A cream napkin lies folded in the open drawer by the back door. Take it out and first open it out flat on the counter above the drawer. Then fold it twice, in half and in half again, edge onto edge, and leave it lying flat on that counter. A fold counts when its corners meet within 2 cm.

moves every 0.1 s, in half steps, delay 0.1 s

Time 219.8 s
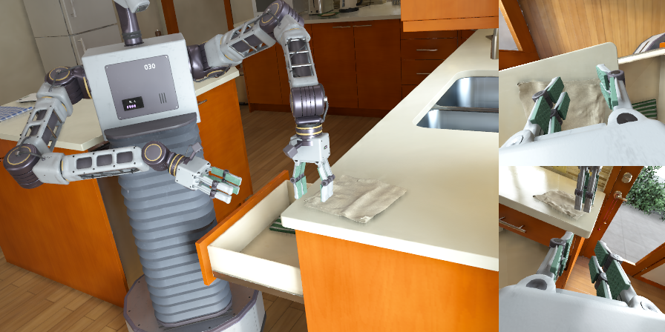C523 R467641558585538462459500409040e318617594 L522638540496599489414502551065e519545644

L509424544
L505440534
L500468520
hold
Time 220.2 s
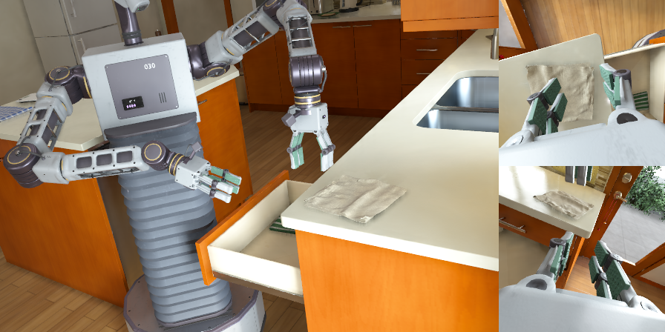C523 R467641558585538462459500409040e318617594 L524624548496599488414502551069e522539653

L498496502
hold
hold
hold
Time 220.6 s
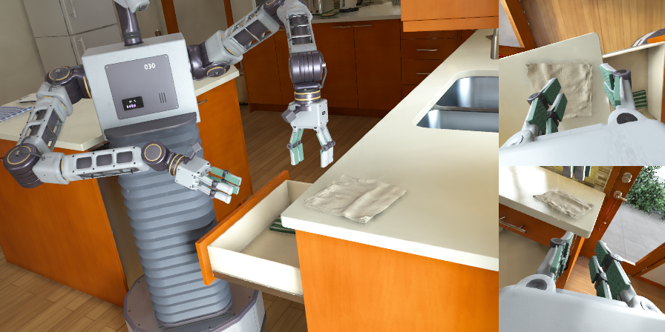C523 R467641558585538462459500409040e318617594 L524624548496599489414502551070e522539652

R496496502500500500520 L486488522500500498508
R496498502500500500540 L473482544500500498521
L461474565
R498496504500500498540 L455470575500500500515e511472556
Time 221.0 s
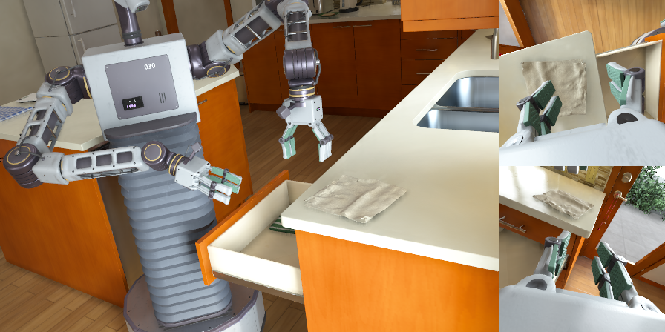C523 R467641558585538462459500409068e318617594 L519621556497599489414503551090e524536660

R498496502500500498533 L455470577
L455472573500500500512
L461478563
L473484546
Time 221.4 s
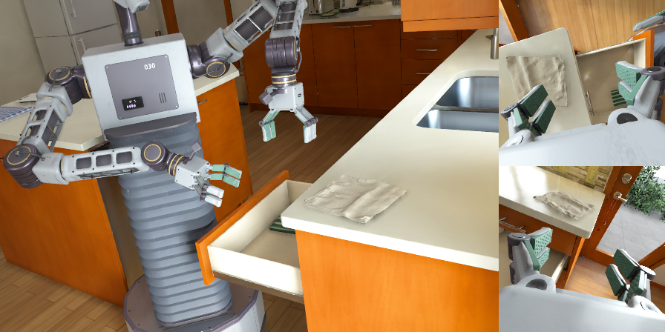C523 R467641558585537462459500409101e318618594 L510616571497599488414503551110e527531674

L484490526
hold
hold
hold
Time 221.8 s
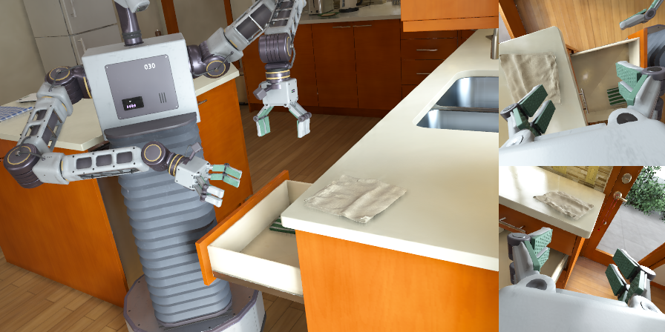C523 R467641558585537463459500409101e318618594 L508615574496599489414503551110e528531677

hold
hold
hold
hold
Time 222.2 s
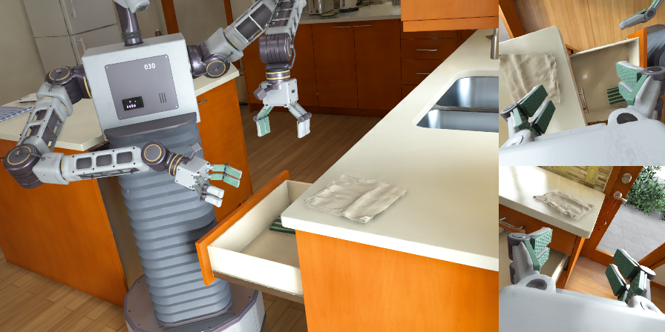C523 R467641558585537462459500409101e318618594 L508615574496599489414503551110e528531677

hold
hold
hold
hold
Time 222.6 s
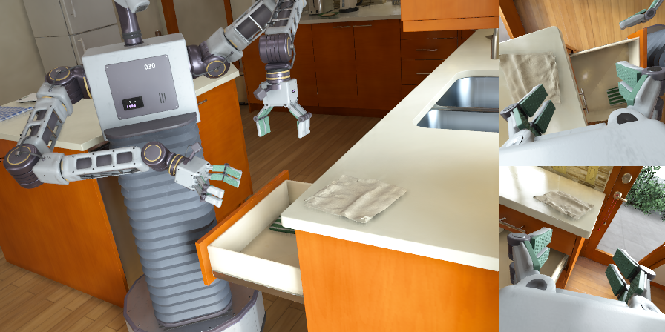C523 R467641558585537463459500409101e318618594 L508615574496599489414503551110e528531677

done
